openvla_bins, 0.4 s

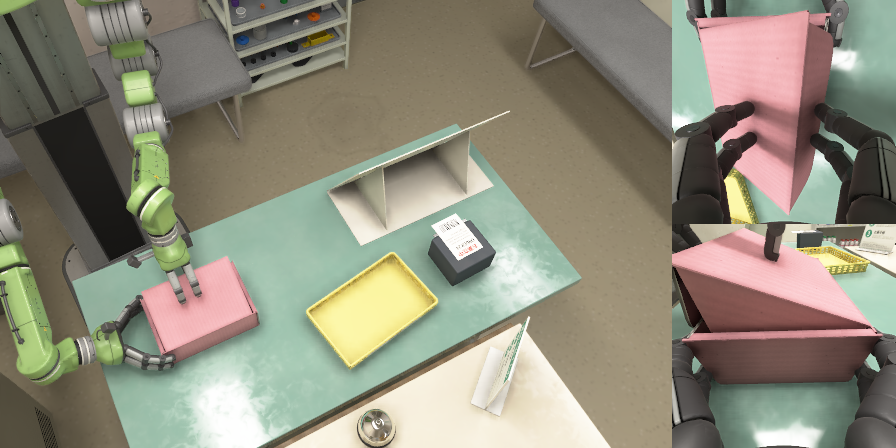R -405 245 1457, 83 -17 54, 46 76 -46, 126, tips 18 -83 139, 18 81 139, -18 80 142, -18 -83 141. L -345 138 1445, 11 73 68, -46 -57 68, 59, tips 19 38 147, 18 -38 147, -18 -38 147, -18 38 147. Base. Camera 2266, 3 -53 -85

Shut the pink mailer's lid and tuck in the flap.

128 128 128 128 128 128 255 128 127 127 128 129 128 128 127 129 128 128 128 119 118 144 145 120 134 91 128 124 127 128 135 127 128 135 127 128 121 127 128 128 128
